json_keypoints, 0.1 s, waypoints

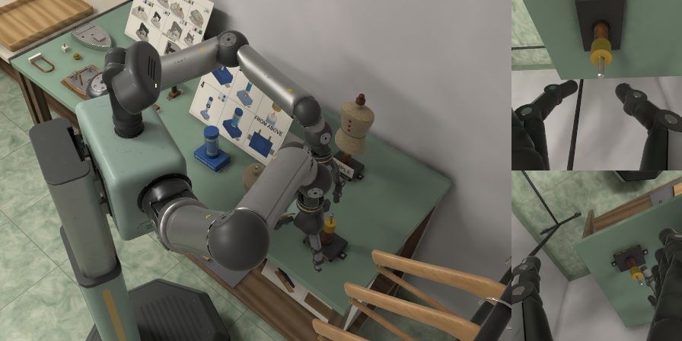R 345 -341 303, 0 1 -100, 0 100 1, 126, tips 0 -75 145, 23 74 147, 0 74 147, -23 74 147. L 532 -205 193, 8 -34 -94, 98 21 0, 42, tips 0 31 144, 23 -102 130, 0 -29 147, -23 -102 130. Base. Camera -139 -916 1381, 34 57 -74, 88 -47 4
{"right": {"points": [345.2, -342.4, 422.9, 344.6, -414.4, 302.3, 344.7, -268.3, 303.6], "thumb": [0.0, -75.3, 145.1], "index": [23.0, 73.7, 146.7], "middle": [0.0, 73.7, 146.7], "ring": [-23.0, 73.6, 146.7]}, "left": {"points": [522.5, -164.3, 305.2, 562.1, -198.3, 192.7, 501.4, -211.6, 192.5], "thumb": [0.0, 30.7, 144.4], "index": [23.0, -101.9, 129.6], "middle": [0.0, -29.2, 146.7], "ring": [-23.0, -102.0, 129.5]}, "base": [0.0, 0.0, 0.000]}

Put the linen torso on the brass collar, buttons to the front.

{"right": {"points": [345.5, -340.0, 423.0, 345.4, -413.0, 303.0, 345.5, -266.9, 303.1], "index": [23.0, 73.6, 146.8]}, "left": {"points": [467.0, -34.4, 332.6, 493.0, -82.8, 221.3, 430.1, -75.1, 221.3], "thumb": [0.0, 31.4, 144.3], "index": [23.0, -101.8, 130.0], "middle": [0.0, -29.9, 146.7], "ring": [-23.0, -102.6, 129.0]}, "base": [0.3, -0.1, -0.001]}
